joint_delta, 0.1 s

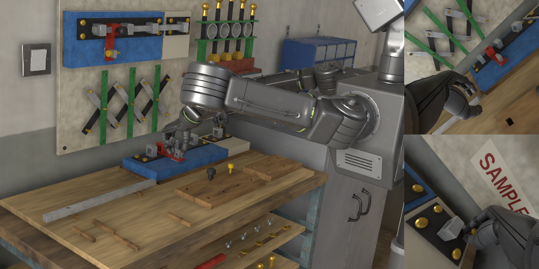R joints 91 26 -115 53 72 -41 41, 732 -243 75, 5 -15 -99, 100 1 5, 0, tips 14 31 104, 20 41 105, 5 45 105, -9 36 49, -18 34 44. L joints 113 52 -124 115 58 -55 76, 541 209 136, 0 -1 -100, -100 0 0, 27, tips 13 -20 104, 20 -59 105, 6 -59 105, -8 -33 55, -18 -33 50. Torso joints 703. Base. Camera -391 1265 636, 60 -74 -30, -76 -64 9

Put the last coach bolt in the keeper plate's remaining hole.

R494499500497496505503500t500505499i500499500m500497499r500500500l500500500 L500500500500500500500501t500500500r500500500l500500500 B500500500
